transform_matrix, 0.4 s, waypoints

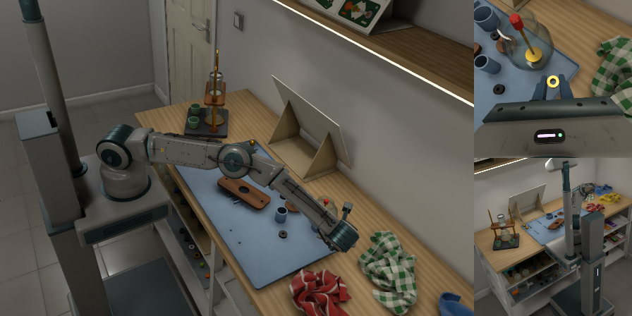R 591 -468 79, 49 46 -74, 68 -73 0, 23. Base. Camera -140 -964 1024, 43 65 -63, 86 -51 7
matrix: 0.538 0.684 0.492 0.591 0.509 -0.729 0.458 -0.468 0.672 0.004 -0.740 0.079; gripper: 0.023
base: 0.000 0.000 0.000

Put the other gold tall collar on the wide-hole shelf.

matrix: 0.478 0.777 0.410 0.587 0.589 -0.630 0.506 -0.446 0.651 -0.001 -0.759 0.186; gripper: 0.018
